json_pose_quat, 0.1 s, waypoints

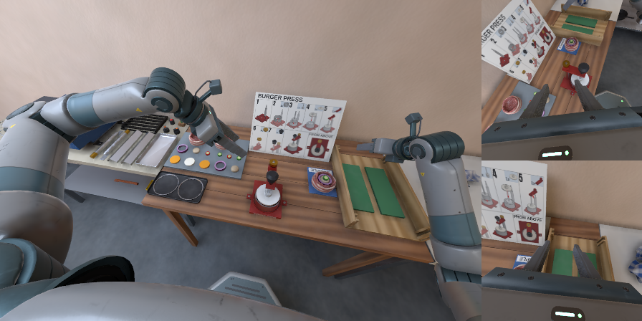R 691 -395 192, 71 0 -71, -1 -100 0, 60. L 510 100 290, 30 -53 -79, -87 -50 0, 66. Base. Camera 131 16 666, 64 13 -76, 20 -98 0
{"right": {"position": [0.691, -0.395, 0.192], "rotation": [0.001, 0.924, -0.003, 0.382], "gripper": 0.060}, "left": {"position": [0.510, 0.100, 0.290], "rotation": [0.161, 0.819, -0.475, 0.278], "gripper": 0.066}, "base": [0.000, 0.000, 0.000]}

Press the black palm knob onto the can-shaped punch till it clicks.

{"right": {"position": [0.692, -0.396, 0.192], "rotation": [0.003, 0.925, -0.002, 0.380]}, "left": {"position": [0.513, 0.103, 0.291], "rotation": [0.159, 0.819, -0.476, 0.278]}}
